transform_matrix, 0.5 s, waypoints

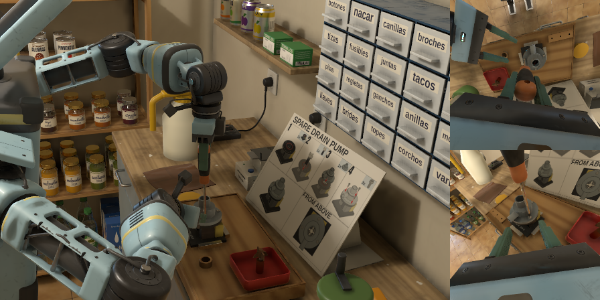R 420 -78 151, 54 65 -53, 77 -64 1, 56. L 468 -36 269, 0 0 -100, 43 90 0, 32. Base. Camera 79 -1225 877, 32 85 -42, 94 -33 3
right matrix: 0.331 0.772 0.543 0.420 0.415 -0.636 0.650 -0.078 0.847 0.011 -0.531 0.151; gripper: 0.056
left matrix: -0.901 0.434 -0.002 0.468 0.434 0.901 0.003 -0.036 0.003 0.001 -1.000 0.269; gripper: 0.032
base: 0.000 0.000 0.000

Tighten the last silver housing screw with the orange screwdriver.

right matrix: 0.331 0.772 0.543 0.420 0.415 -0.636 0.650 -0.078 0.848 0.011 -0.531 0.152
left matrix: -0.738 -0.675 -0.010 0.469 -0.675 0.738 0.009 -0.041 0.001 0.013 -1.000 0.269; gripper: 0.000
